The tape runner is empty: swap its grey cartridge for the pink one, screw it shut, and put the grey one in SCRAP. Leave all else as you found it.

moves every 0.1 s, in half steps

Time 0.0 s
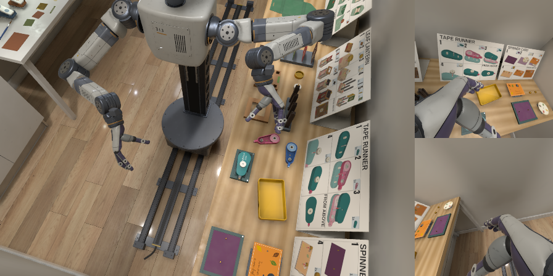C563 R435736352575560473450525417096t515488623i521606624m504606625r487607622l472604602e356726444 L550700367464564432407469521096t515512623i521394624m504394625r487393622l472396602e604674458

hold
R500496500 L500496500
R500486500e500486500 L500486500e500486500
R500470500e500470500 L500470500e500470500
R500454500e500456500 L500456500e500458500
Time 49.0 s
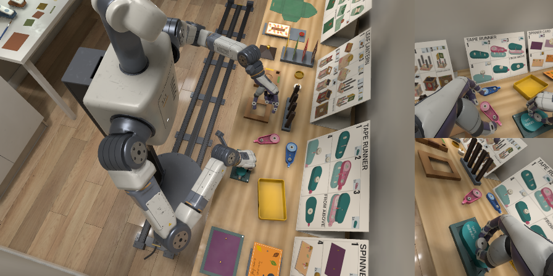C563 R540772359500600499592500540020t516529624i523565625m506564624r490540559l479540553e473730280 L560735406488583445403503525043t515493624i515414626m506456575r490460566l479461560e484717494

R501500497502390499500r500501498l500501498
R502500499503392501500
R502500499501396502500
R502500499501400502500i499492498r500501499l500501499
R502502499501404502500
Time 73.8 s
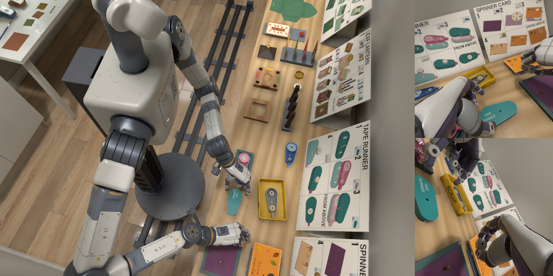C563 R532764280551582475583460539020t515529624i524564625m506565625r490542556l478542551e424694247 L530766324491590457403503525042t515493624i515414626m506457574r490459566l479461559e499739433

L491556465468500508500
L497550493476500506500
L500530504
hold
hold
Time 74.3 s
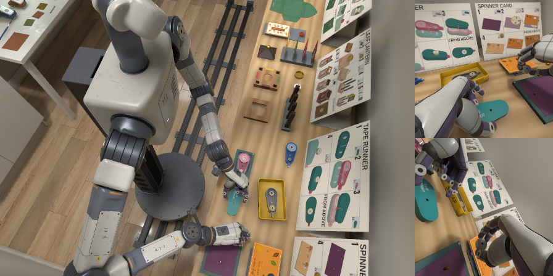C563 R532764281551582475583460539020t515529624i524564625m506565625r490542556l478542551e424694247 L530773322488583445403502524042t515493624i515414626m506457574r490459566l479461559e494741435

hold
L502520499
L502536499
L500540500e496502500
L499530498e498500501
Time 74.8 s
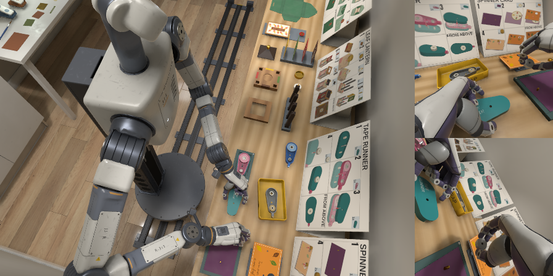C563 R532764280551582475583460539020t515529624i524564625m506565625r490542556l478542551e424694247 L530780321488583446403502524042t515493624i515414626m506457574r490459566l479461559e493742435

L502516499
hold
hold
L500502500t500494500i501505500
L501504502497500499500t500488500i501511500
Li500511500
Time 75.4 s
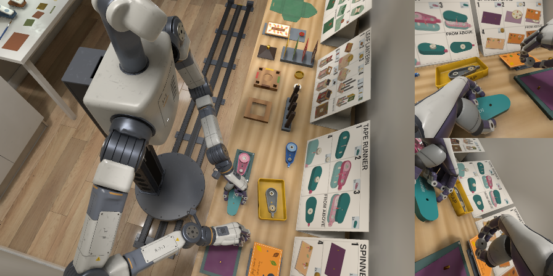C563 R532764280551582475583460539020t515529624i524564625m506565625r490542556l478542551e424694247 L530781321488582445403503524033t517487624i515422626m506457574r490459566l479461559e493742435

Lt499498500i500502500
Lt498494499i500505499m500500499r500500498l500500499
Lt498489499i501510499m500500497r500500497l500500497
Lt498487498i501511498r500500497l501500497
Lt498485498i501513498m500500497r500500497l501499497
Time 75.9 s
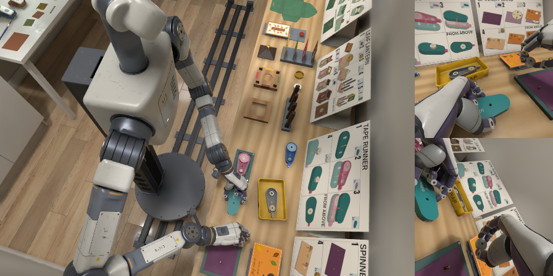C563 R532764280551582475583460539020t515529624i524564625m506565625r490542556l478542551e424694247 L530781321488582444403503524030t517485624i515423625m506457571r490460563l479461556e492742435

Lt499485498m500500497r500500497
L502484499m500500497r500500497l500500498
L500454500m500500497r500500497l500500498
L504430514
L512426541i502513498m500500497r500499497l500499498e525490537
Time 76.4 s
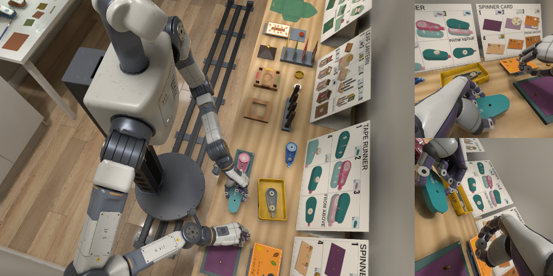C563 R532764280551582475583460539020t515529624i524564625m506565625r490542556l478542551e424694247 L530772323489582445403503524030t515485624i515424625m506456567r490460559l479460553e494741436

L519440571e528484566
L524464592m500500497e522478589
L527484604500502500500m500499498r499499499l500499499
L529492608498504501500
L527498604
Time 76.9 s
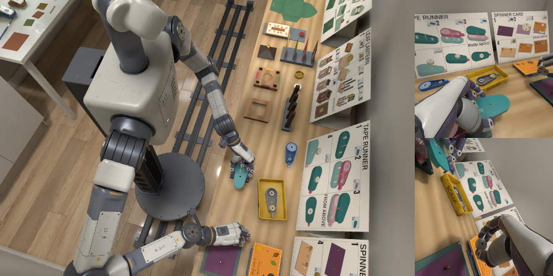C563 R532764280551582475583460539020t515529624i524564625m506565625r490542556l478542551e424694247 L537764347488582444403503525030t515485624i516423625m506456563r490458557l478459551e498736458

Rt502514496i498491497m500496499 L526504596t502485498r500499499
L522516578500502500500e502462573
L516528554
L510528531
L504516514
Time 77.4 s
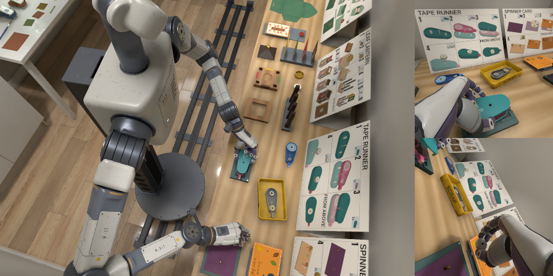C563 R532764280551582475583460539020t515529624i524564625m506565625r490542556l478542551e424694247 L541769362487582444404503526030t516485624i515423625m506455563r490457556l478459551e497728475

hold
hold
L500500500501500502500
L499502498
L497504497502498504500
L497508497
